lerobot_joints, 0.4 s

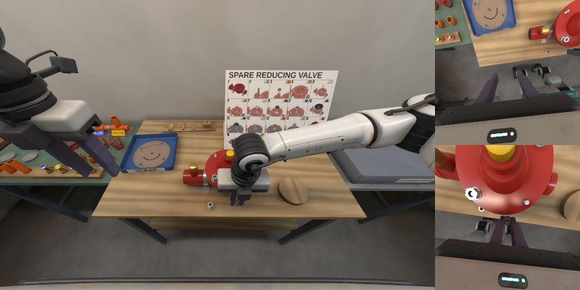R joints 88 26 -105 119 -99 77 -85, 334 -64 79, 0 1 -100, 0 -100 -1, 18. L joints 103 67 -79 128 -72 105 -117, 329 270 278, 0 0 -100, 0 -100 0, 55. Torso joints 395. Base. Head 0 48. Camera 149 0 563, 67 0 -74, 0 -100 0
{"right_j1.pos": 88.3, "right_j2.pos": 25.7, "right_j3.pos": -104.7, "right_j4.pos": 119.2, "right_j5.pos": -99.2, "right_j6.pos": 77.1, "right_j7.pos": -85.4, "right_grip.pos": 14, "left_j1.pos": 102.6, "left_j2.pos": 67.3, "left_j3.pos": -78.7, "left_j4.pos": 127.9, "left_j5.pos": -71.5, "left_j6.pos": 104.8, "left_j7.pos": -116.7, "left_grip.pos": 43, "t1.pos": 395.4, "forward.pos": 0.0, "left.pos": 0.0, "turn_left.pos": 0.0, "pan.pos": 0.0, "tilt.pos": 48.0}

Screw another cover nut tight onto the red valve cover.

{"right_j1.pos": 95.1, "right_j2.pos": 28.2, "right_j3.pos": -97.8, "right_j4.pos": 119.0, "right_j5.pos": -88.5, "right_j6.pos": 83.1, "right_j7.pos": -104.3, "right_grip.pos": 0, "left_j1.pos": 102.6, "left_j2.pos": 67.2, "left_j3.pos": -78.7, "left_j4.pos": 127.9, "left_j5.pos": -71.5, "left_j6.pos": 104.8, "left_j7.pos": -116.6, "left_grip.pos": 43, "t1.pos": 395.3, "forward.pos": 0.0, "left.pos": 0.0, "turn_left.pos": 0.0, "pan.pos": 0.0, "tilt.pos": 48.0}
